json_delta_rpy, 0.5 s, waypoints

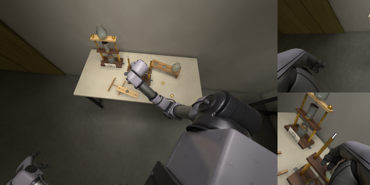R 480 -372 297, 4 2 -100, 75 -66 2, 76, tips 15 1 125, 25 92 126, 5 92 126, -15 92 121, -37 91 108. L 592 425 195, 0 0 -100, -100 0 0, 96, tips 15 12 123, 26 -105 124, 5 -106 125, -16 -106 122, -40 -102 103. Base. Camera 195 -47 932, 23 -32 -92, -81 -59 0

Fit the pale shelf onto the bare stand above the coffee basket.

{"right": {"position": {"x": 41.2, "y": 61.6, "z": -184.5}, "rotation": {"roll": 2.0, "pitch": -0.7, "yaw": -29.1}, "thumb": {"thumb_x": 0.1, "thumb_y": 0.1, "thumb_z": 0.0}, "index": {"index_x": 0.3, "index_y": 0.1, "index_z": 0.0}, "middle": {"middle_x": 0.0, "middle_y": 0.2, "middle_z": 0.0}, "ring": {"ring_x": -0.1, "ring_y": 0.0, "ring_z": 0.0}, "little": {"little_x": -0.2, "little_y": 0.0, "little_z": 0.3}}, "left": {"position": {"x": 0.1, "y": -0.8, "z": -0.3}, "rotation": {"roll": -0.1, "pitch": 0.0, "yaw": 0.0}}, "base": {"forward": -0.1, "left": 0.0, "turn_left": 0.0}}
